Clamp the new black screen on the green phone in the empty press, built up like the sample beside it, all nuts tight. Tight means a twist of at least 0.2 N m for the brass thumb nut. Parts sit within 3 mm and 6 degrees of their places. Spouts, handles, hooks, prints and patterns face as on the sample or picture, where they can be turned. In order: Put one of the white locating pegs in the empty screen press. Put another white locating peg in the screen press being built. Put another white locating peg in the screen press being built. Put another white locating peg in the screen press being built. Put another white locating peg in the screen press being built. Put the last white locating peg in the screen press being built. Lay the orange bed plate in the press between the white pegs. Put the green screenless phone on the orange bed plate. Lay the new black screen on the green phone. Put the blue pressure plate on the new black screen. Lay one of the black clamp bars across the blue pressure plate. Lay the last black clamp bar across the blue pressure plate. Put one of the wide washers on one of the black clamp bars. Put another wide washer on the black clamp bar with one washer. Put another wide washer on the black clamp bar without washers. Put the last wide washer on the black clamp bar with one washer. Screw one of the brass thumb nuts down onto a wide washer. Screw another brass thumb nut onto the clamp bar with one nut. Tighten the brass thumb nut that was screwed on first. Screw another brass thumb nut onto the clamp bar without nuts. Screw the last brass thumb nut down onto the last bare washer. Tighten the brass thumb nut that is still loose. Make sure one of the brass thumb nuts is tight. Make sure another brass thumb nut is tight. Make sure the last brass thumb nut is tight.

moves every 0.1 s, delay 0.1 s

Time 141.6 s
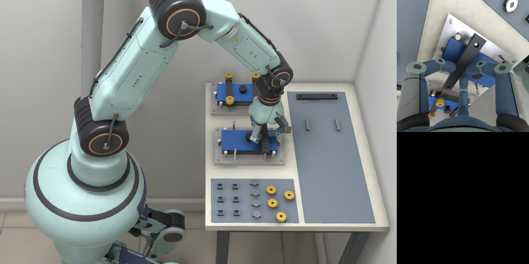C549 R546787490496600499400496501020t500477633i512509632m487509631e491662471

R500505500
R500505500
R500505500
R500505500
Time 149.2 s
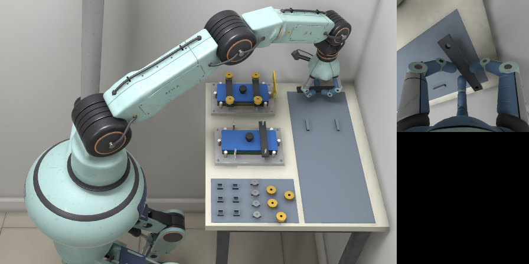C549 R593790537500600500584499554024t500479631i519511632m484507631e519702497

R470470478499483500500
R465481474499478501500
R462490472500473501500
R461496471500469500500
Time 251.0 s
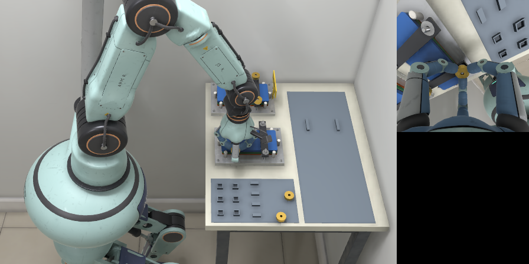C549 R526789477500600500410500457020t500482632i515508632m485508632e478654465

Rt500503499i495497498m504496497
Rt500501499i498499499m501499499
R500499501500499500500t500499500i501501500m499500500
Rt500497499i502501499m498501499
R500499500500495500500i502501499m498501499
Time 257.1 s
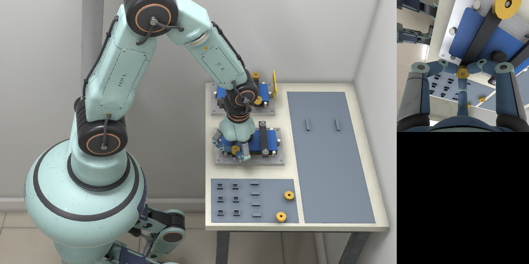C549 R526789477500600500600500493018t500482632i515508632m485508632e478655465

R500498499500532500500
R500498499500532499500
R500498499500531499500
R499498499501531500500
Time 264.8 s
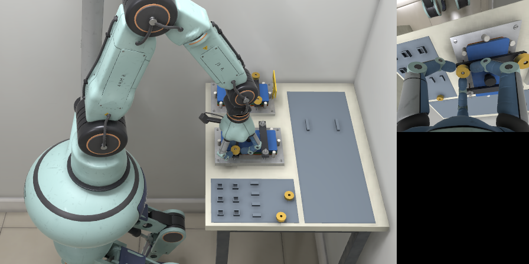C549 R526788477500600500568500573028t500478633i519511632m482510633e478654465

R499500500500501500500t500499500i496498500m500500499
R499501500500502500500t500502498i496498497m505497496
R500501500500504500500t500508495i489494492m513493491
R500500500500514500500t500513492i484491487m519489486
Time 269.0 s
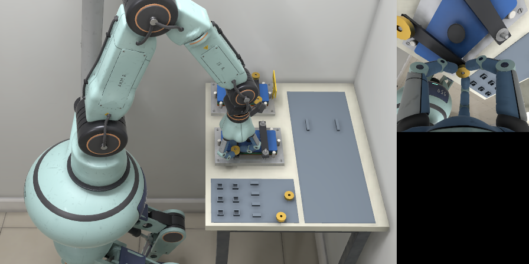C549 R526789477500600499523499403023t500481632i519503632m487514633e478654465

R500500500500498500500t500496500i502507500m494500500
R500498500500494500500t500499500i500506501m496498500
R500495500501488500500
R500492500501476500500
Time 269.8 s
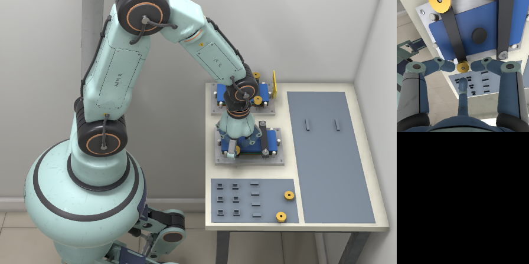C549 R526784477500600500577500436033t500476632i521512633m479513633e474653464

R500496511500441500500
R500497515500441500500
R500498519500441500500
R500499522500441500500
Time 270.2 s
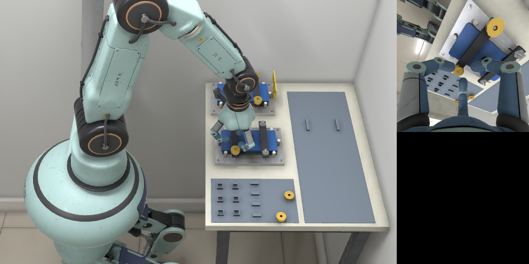C549 R526783482501600500600499508033t500476632i521512633m479513633e473653465

R500499523500442500500
R500500524500441500500
R500500525500441500500
R501501523500442500500
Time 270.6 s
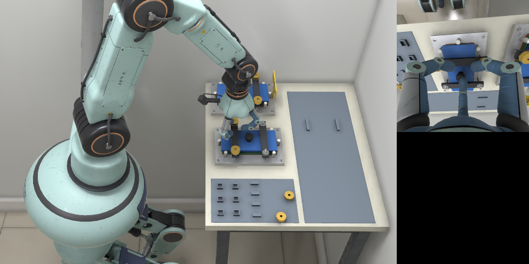C549 R526782493500600500546500589033t500476632i521512633m479513633e475653467

R500502520500442500500
R500502516500441500500
R500503512500441500500
R500504508500441500500
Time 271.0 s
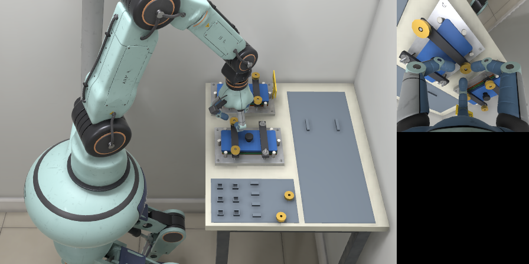C549 R527783501500600500461500592033t500476632i521512633m479513633e477655470

R500505505500442500500
R500507502500449500500
R500509501500455500500
R500508500500468500500
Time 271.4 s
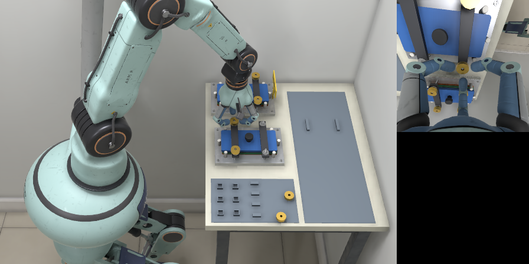C549 R527786503500600500406500535033t500476632i521512633m479513633e479656472

R500507500500480500500
R500504500500491500500
hold
hold
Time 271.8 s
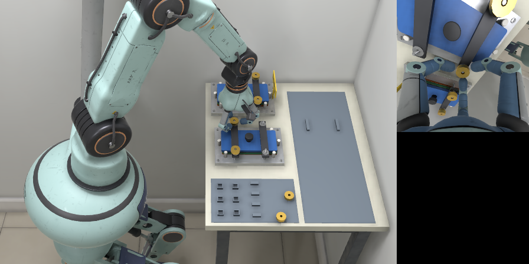C549 R527788503500600500400500509033t500476632i521512633m479513633e481657473

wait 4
R500501499t500505500i496497500m504497500
hold
R500500500500501500500i496497500m504497500
R500500500t500500501i495497500m504497500
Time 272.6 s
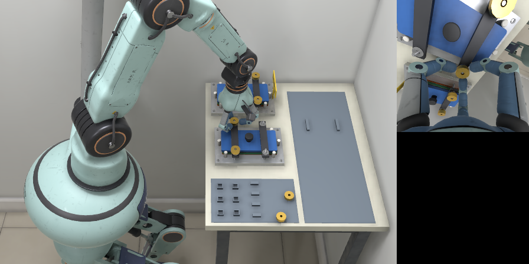C549 R527788503500600500400500509026t500479632i518511633m482511633e482657473

R500500500500501500500t500498500m504497500
R500500500500506500500t500499499i499500499m501499499
R500500500500526500500t500506496i492496494m508496494
R500500500500547500500t500512493i485492488m515492488
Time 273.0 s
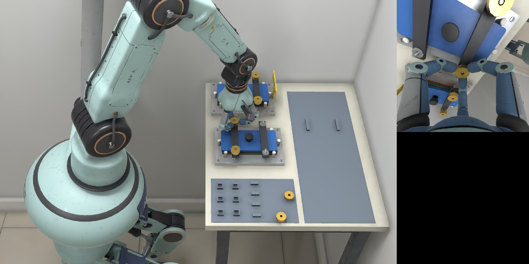C549 R527788503500600500401500514023t500479632i516509633m484509633e481657473

R501500500500557500500t500514492i481490484m519488484
R501500500500559500500t500509495i485493489m514490489
R500499500500560500500t500509495i484494489m513489489
R500499500500559500500t500510494i481494487m514487487
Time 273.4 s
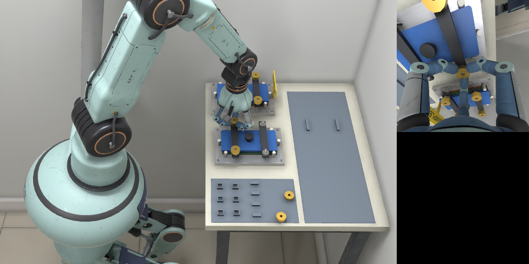C549 R527789503500600500431500573019t500482631i516506632m486511632e482657473

R500499500501560500500t500509495i483495489m513488489
R500499500501560500500t500510494i481494487m514487487
R500499500500560501500t500509495i482495488m514488488
R500499500500560501500t500508496i484496490m512488490
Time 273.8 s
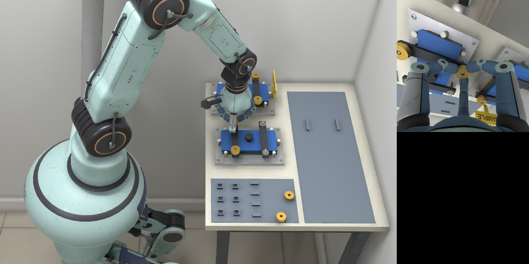C549 R527789503500600500524500597019t500482631i516506632m486511632e482657473

R500499499501559500500t500507496i485497490m511489490
R500499499501560499500t500508496i483496490m512488490
R500499499500560500500t500509495i481495488m514487488
R500499499500559500500t500511494i480495486m515486486
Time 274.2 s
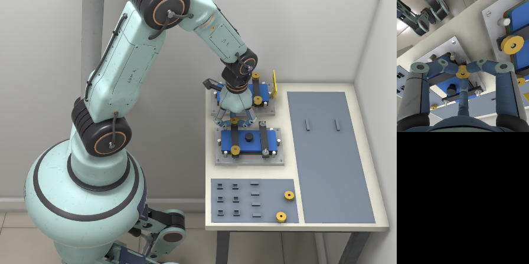C549 R527789503500600500591500541019t500482631i516506632m486510632e482657473

R500499499500560500500t500512493i479494485m516486485
R500499499500560500500
R500499499500559500500
R499499499500559499500
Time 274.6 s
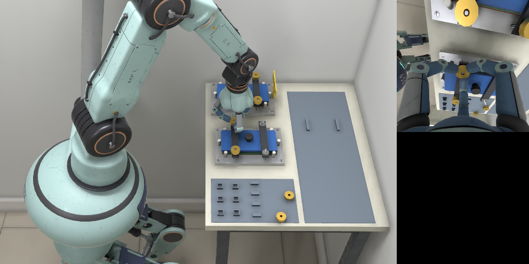C549 R527789503499600500594501465019t500482631i516507632m486510632e482657474

R499499499500559499500
R499499499500560500500i478495485m516485485
R499499499500560500500
R499499499499560500500
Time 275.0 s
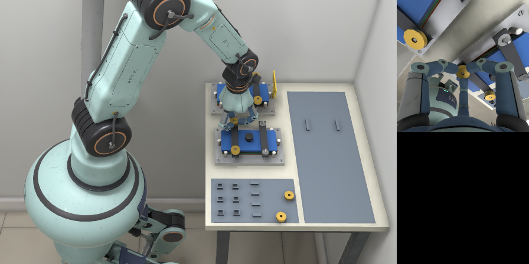C549 R527789503499600501521501402019t500482631i516507632m486510632e482657473

R499499499499559500500
R499499500499555500500
R499499500500535500500
Ri478496484
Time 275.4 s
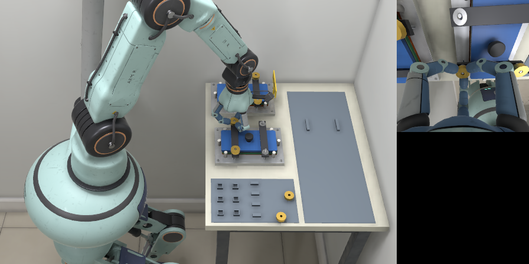C549 R527789503500600501439500421019t500482631i515507632m486510632e482657473

R499499500499502500500
hold
hold
hold
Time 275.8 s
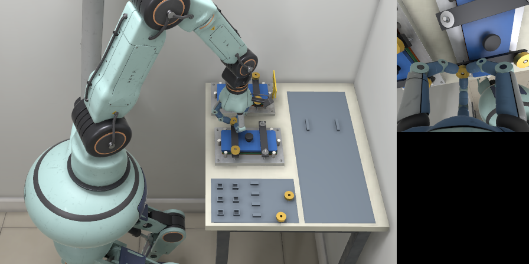C549 R527789503500600501430501428019t500482631i515507632m486510632e482657473

hold
hold
Rt500509495i484494489m513489489
Rt500503498i494499497m505495497
R499499500500499500500t500499500i501500500m499500500
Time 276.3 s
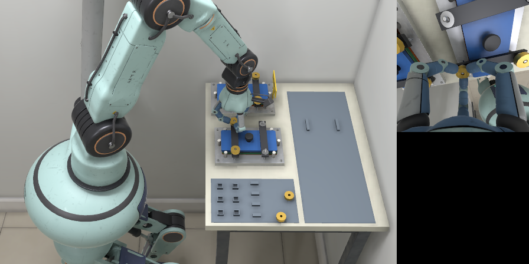C549 R527789503500600501430501428019t500482631i515507632m486510632e482657473

R499499500500494500500t500497500i502502500m498501500
R500500500499475500500t500496500i502502500m497502500
R500500500499455500500
R500500500500446500500
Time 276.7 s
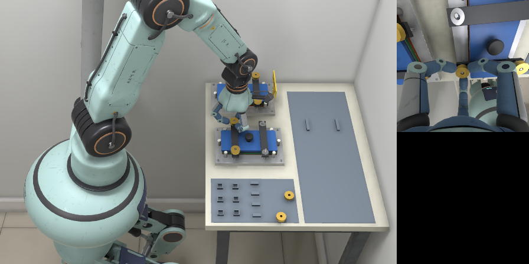C549 R527788503500600500451500413026t500478631i518509633m483512633e482657473

R500500500501444500500t500501500i502502500m498500500
R500500500500443500500t500500501
R500500500500443500500
R500501500500443500500
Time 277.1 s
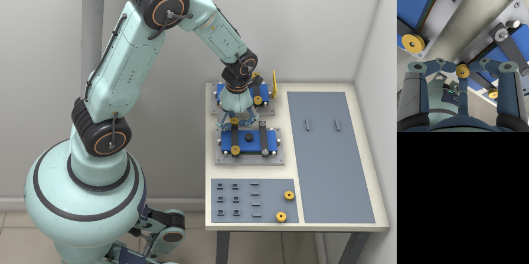C549 R527788503500600500533500406029t500478632i520510633m481512633e482657473

R500501500500444500500i500501500
R500500500500444500500
R500500500500443500500
R500500500500443500500
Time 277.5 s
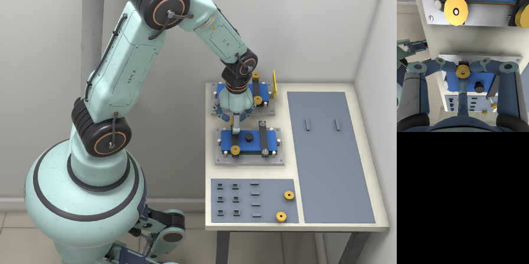C549 R527789503500600500588500452029t500477632i520511633m481512633e482657473

R500500500500444500500
R500500500500444500500
R500500500500444500500
R500500500500443500500
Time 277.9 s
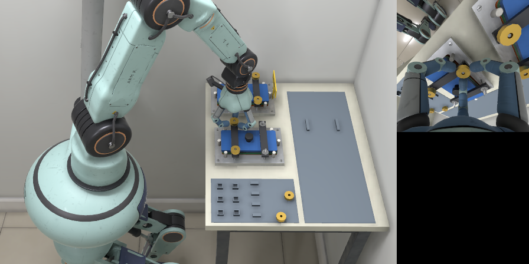C549 R527789503500600500590500544029t500477632i520511633m481512633e482657473

R500500500500443500500
R500500500500443500500
R500500500500444500500
R500500500500444500500
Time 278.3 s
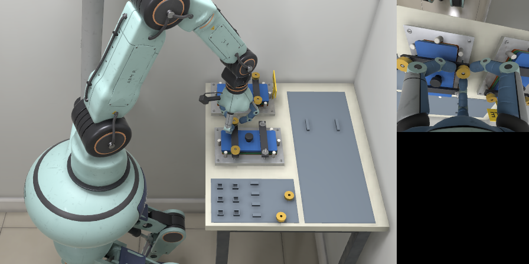C549 R527789503500600500536500593029t500477632i520511633m481512633e482657473

R500500500500447500500
R500500500500467500500
R500500500500488500500
hold
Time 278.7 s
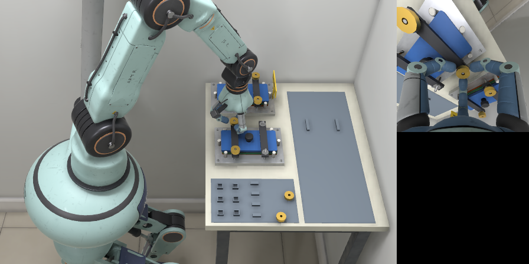C549 R527789503500600500466500594029t500477632i520511633m481512633e482657473

hold
R500499500t500505500i496498500m504497500
R500498501
R500499501500501500500t500504500i496497500m504497500
Rt500499500i496497500m500500499
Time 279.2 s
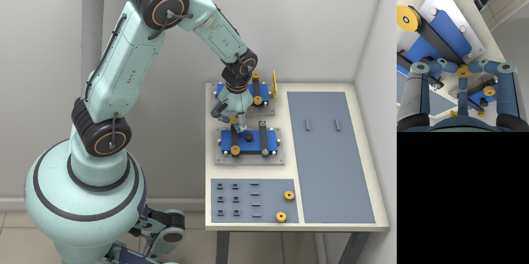C549 R527788503500600500466500594023t500481633i517510633m483510633e481657473

R500500500500502500500t500502498i496498498m504497497
R500500500500504500500t500508495i490494492m512493492
R500500500500514500500t500511493i486492489m516491489
R500500500500526500500t500510494m514492490
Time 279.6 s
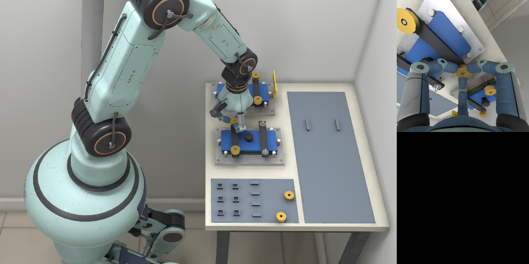C549 R527788503500600500471500596020t500481632i515508632m485509632e482657473

R499499500500532500500i486494490
R500499500500532500500t500510494i484495490m513490490
R500500500500532500500t500512493i482495488m514487488
R500500500500532500500t500513492i479495486m515486486
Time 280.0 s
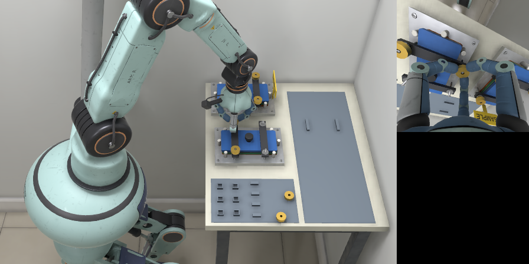C549 R527788503500600500517500599020t500482632i517505632m486511632e482657473

R500500500500532500500t500513491i478495485m516485485
R500500500500532500500
R500499500500532500500m516484485
R500499499500533500500
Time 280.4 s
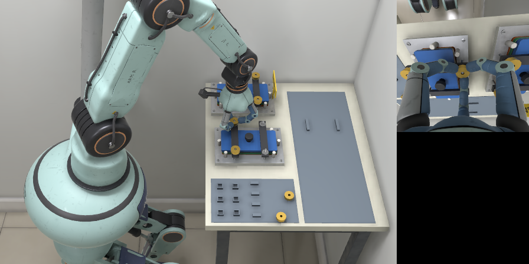C549 R527788503500600500560500580020t500482632i517505632m486511632e482657473

R500500499500533500500
R500500500500532500500i477496484m515483485
R500499500500532500500
R500499499500533500500
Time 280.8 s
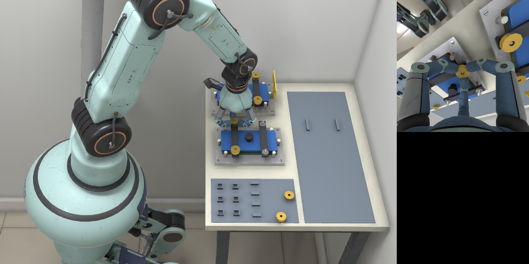C549 R527788503500600500591500542020t500482632i517506632m486511632e482657473

R499499499500533500500
R499499499500531501500i477497484m515482485
R499499499500523501500
R499499500500515500500
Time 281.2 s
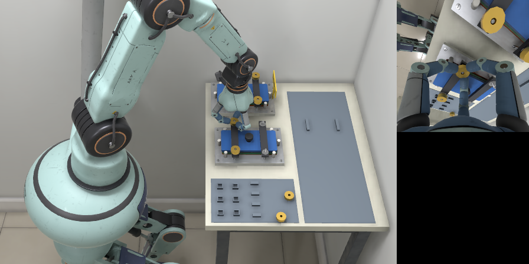C549 R527788503500600500600500502020t500482632i517506632m486511632e482657473

R499499500500512500500i476498484m514481485
R499499499500512500500
R499499499500511500500
R499499499500511500500
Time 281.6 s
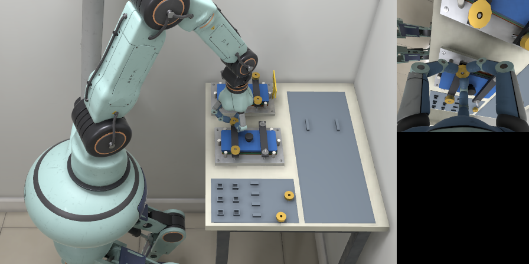C549 R527788503500600501598500480020t500482632i517506632m486511632e482657473

R499499499500511500500
R499499499500511500500i476499484m514480484
R499499499500511500500
R499499499500511501500
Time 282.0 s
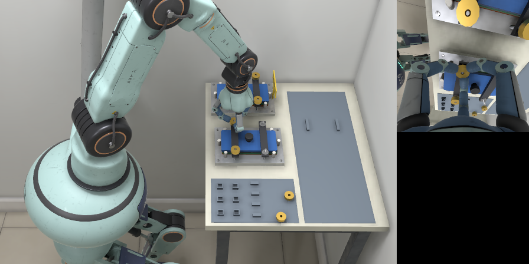C549 R527788503500600501594500465020t500482632i516506632m486511632e481657473

R499499499500511501500
R499499499500511500500
R499499499500511500500
R499499499500512500500i476499484m514479484
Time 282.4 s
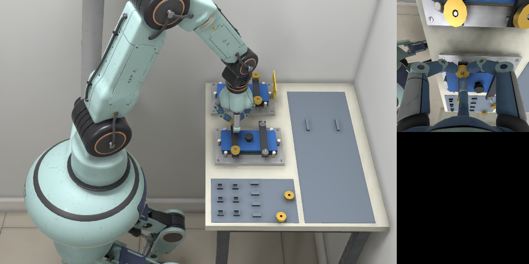C549 R527788503500600501587500451020t500482632i516507632m486511632e482657473

R499499499500512500500
R499499499500511500500
R499499499500511500500
R499499499500511500500
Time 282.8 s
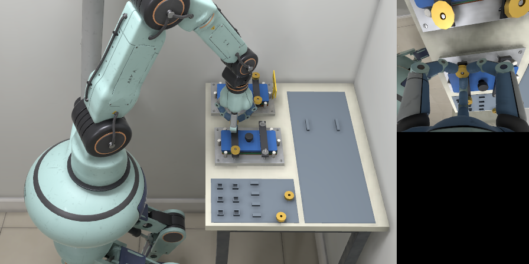C549 R527788503500600501579500439020t500482632i515507632m485510633e482657473

R499499499500509500500
R499499500500508500500i476500484m514479483
R500500500500499500500
hold
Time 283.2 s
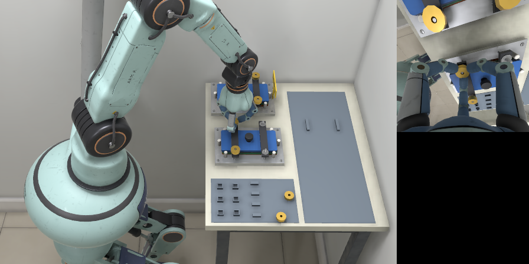C549 R527788503500600500570500429020t500482632i514509632m485510633e482657473

Ri480495485m514479483
hold
Ri481494485
Rt500510494i487495491m511484489
R499500500500500500500t500503498i496499497m503495497
R499500500500499500500t500499500i501501500m499501500
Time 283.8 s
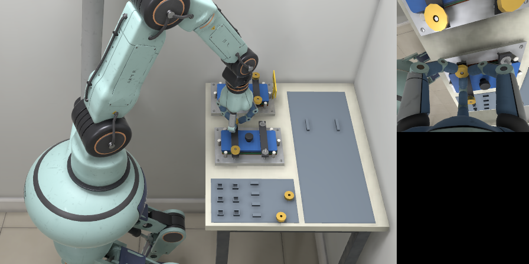C549 R527788503500600501573500432020t500481632i512512632m485510633e482657473

Rt500496500i503502500m497502500
R499500500500499500500t500494500i505503500m495503500
R500500500t500494500i508502500m493503500
R500498500500498500500t500497500i507500501m495501500
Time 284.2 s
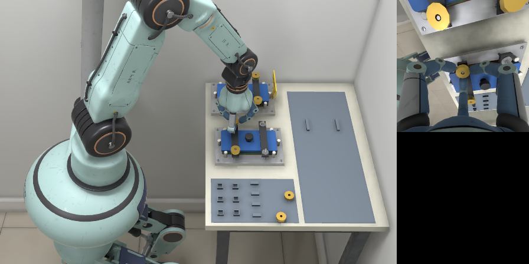C549 R527788503500600501574501433029t500476632i516514632m481512633e482657473

R500492500500497500500m498500500
R501487499500494500500
R503489494500489500500i501499500
R508492487500484500500
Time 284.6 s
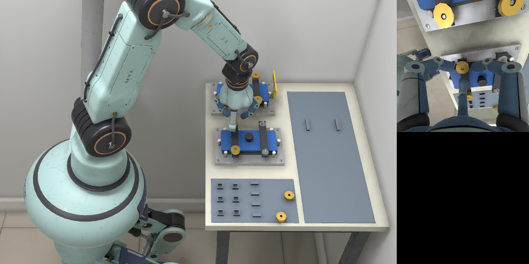C549 R527785503500600501579500438035t500474632i522513633m478513633e479656472

R515495477500479500500
R521496467500474500500
R524498460499469500500
R526499456499464500500
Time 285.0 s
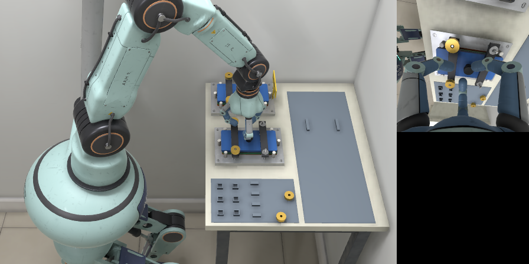C549 R534782491500600501595501469035t500474632i522513633m478513633e479655469

R527500456500461499500
R527500455500460499500
R527500455499461499500
R527502455499462500500
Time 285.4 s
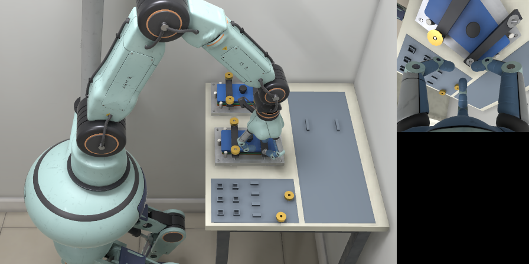C549 R546782472500600501597500526035t500474632i522513632m478513633e484657464

R526504456499467500500
R526508457499471499500
R523515463499477499500
R518522471499482499500
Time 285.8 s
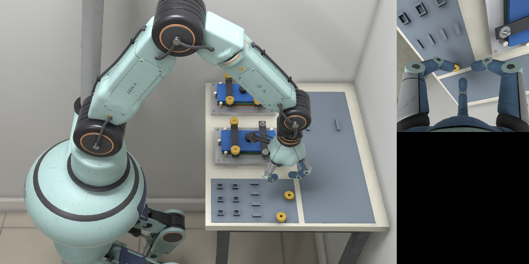C549 R557785453500600501574500567035t500474632i522513632m478513633e492662459

R511523483499488499500
R504519494499493500500
R501511499
hold
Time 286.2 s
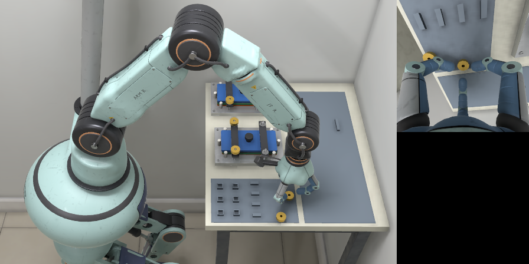C549 R561794446499600500562500578035t500474632i522513632m478513633e501668455

hold
hold
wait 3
R500507500
R501514500
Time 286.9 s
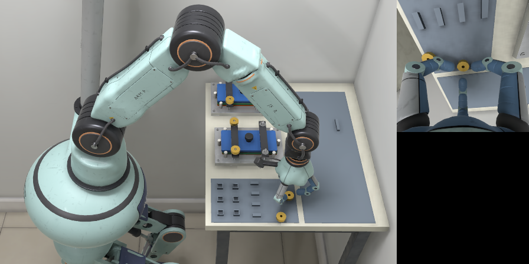C549 R561794446500600500562500578035t500474632i522513632m478513633e501669455

R501515500
R501512501
R500506501
R500502500
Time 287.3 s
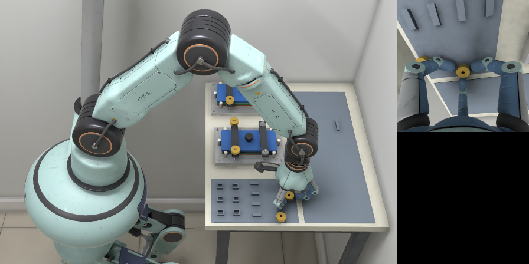C549 R562800446500600500563500578035t500474632i522513632m478513633e505671455

hold
hold
Rt500505500i496498500m505497500
hold
Ri496498500m505497500
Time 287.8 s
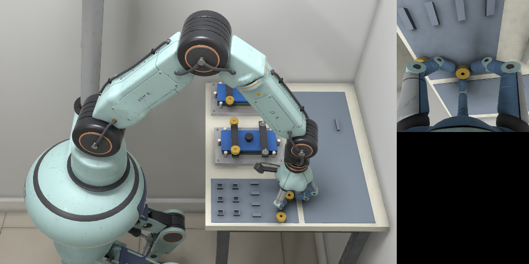C549 R562800446500600500563500578030t500477632i521512633m480511633e505672455

Rt500503500i496498500m505497500
Rt500503500i496498500m505497500
Rt500503500i496497500m505497499
Rt500500499i498499498m502499498
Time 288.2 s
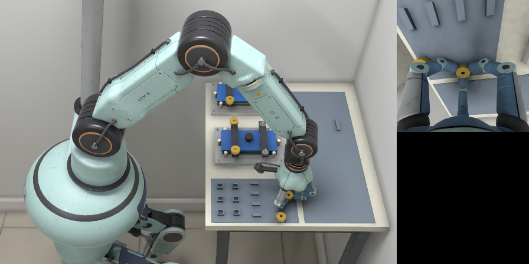C549 R562800446500600500563500578022t500480633i517510633m485509634e505672455

Rt500502498i495497496m505497496
Rt500505496i492496494m508496494
hold
Ri493496496
